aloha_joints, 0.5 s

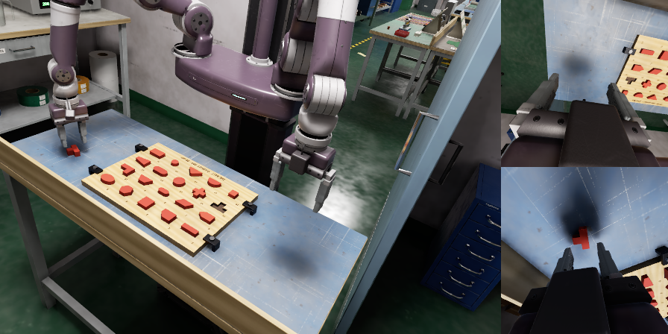R joints 26 63 1 105 1 12 81, 403 -356 56, -1 1 -100, -95 32 2, 47. L joints 32 27 11 112 0 30 -32, 372 380 236, 1 0 -100, 0 -100 0, 94. Torso joints 797. Base. Camera 953 564 682, -74 -39 -55, -54 83 15
[0.556, 0.465, 0.196, 1.951, 0.008, 0.520, -0.562, 1.00, 0.457, 1.098, 0.023, 1.833, 0.019, 0.202, 1.419, 0.50, 0.797, 0.000, 0.000, 0.000]

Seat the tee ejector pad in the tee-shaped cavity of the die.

[0.555, 0.465, 0.196, 1.951, 0.006, 0.520, -0.560, 1.00, 0.479, 1.118, 0.024, 1.806, 0.001, 0.198, 1.435, 0.50, 0.797, 0.000, 0.000, 0.000]
